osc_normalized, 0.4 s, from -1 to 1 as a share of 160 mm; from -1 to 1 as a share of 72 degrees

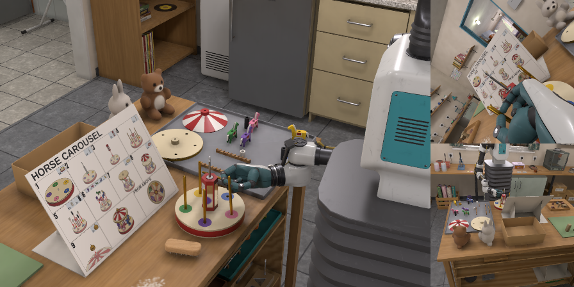R 416 -95 934, 30 95 0, 95 -30 -1, 0, tips 18 36 107, 19 54 108, 7 45 65, -10 42 58, -22 41 53. Base. Camera -3 1071 1860, 31 -79 -54, -93 -36 0

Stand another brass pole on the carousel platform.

[-0.011, -0.009, -0.039, 0.000, 0.000, 0.000, 0.99, 0.000, 0.000, 0.000, 0.000, 0.000, 0.000, 0.000, 0.000, 0.000, 0.000, 0.000, 0.000, 0.000, 0.000, 0.000, 0.000, 0.000, 0.000]
